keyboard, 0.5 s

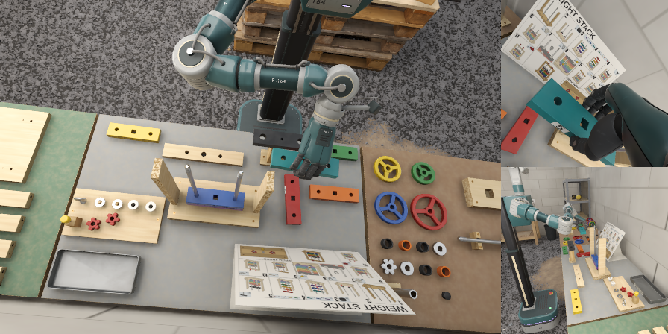R 214 650 256, -15 99 0, -8 -1 -100, 42, tips 17 19 124, 21 76 126, 4 76 126, -13 76 121, -28 72 109. Base. Camera 933, 10 93 34, 99 -10 0

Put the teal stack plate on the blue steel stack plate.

> a94 r70 q1 x15 thumb -2 -1 0
